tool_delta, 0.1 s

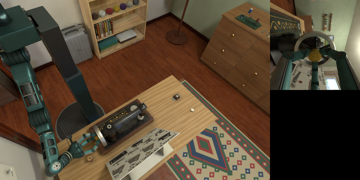R -202 913 262, 81 0 58, 30 -86 -42, 30, tips 0 -23 151, 20 12 151, -21 12 151. Base. Camera 1113, 2 84 55, 100 -3 0

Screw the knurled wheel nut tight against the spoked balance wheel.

R500499498500500509485t500517492i479488488m522487487 B500500500
